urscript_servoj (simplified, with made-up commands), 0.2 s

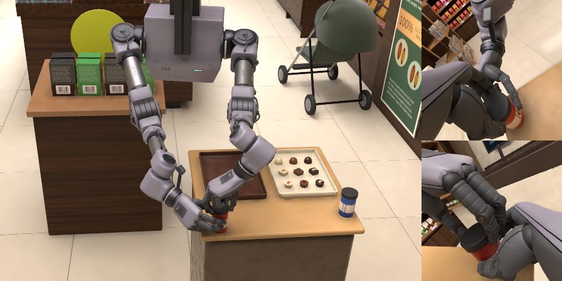R joints 55 -20 35 50 -50 4, 688 164 913, -20 88 -44, 97 23 0, 39, tips 15 16 124, 23 70 125, 5 70 125, -11 40 61, -27 37 56. L joints 67 0 42 36 -99 -70, 687 165 953, 0 1 -100, -18 98 1, 44, tips 14 -15 124, 23 -76 125, 5 -73 125, -11 -40 61, -27 -37 55. Torso joints 399. Base. Camera 2041 160 1963, -87 -2 -50, -4 100 4
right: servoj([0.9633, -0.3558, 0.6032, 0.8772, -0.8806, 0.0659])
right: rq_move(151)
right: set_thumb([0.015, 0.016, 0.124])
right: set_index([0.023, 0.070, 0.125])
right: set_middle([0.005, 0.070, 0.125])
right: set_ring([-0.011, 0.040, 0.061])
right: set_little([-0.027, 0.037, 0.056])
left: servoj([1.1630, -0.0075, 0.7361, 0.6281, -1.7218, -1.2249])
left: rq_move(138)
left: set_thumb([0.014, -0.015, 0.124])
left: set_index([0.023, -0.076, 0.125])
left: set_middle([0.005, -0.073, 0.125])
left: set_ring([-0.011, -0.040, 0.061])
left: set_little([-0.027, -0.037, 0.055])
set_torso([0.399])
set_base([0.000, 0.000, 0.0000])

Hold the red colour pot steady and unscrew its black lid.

right: servoj([0.9634, -0.3541, 0.6033, 0.8796, -0.8835, 0.0650])
right: rq_move(192)
right: set_thumb([0.018, 0.048, 0.116])
right: set_index([0.022, 0.055, 0.121])
right: set_middle([0.005, 0.054, 0.120])
right: set_ring([-0.011, 0.040, 0.059])
right: set_little([-0.027, 0.037, 0.055])
left: servoj([1.0115, -0.0227, 1.0287, 0.5432, -1.6852, -0.9184])
left: rq_move(179)
left: set_thumb([0.017, -0.046, 0.116])
left: set_index([0.021, -0.057, 0.121])
left: set_middle([0.005, -0.056, 0.120])
left: set_ring([-0.011, -0.040, 0.059])
left: set_little([-0.027, -0.037, 0.054])
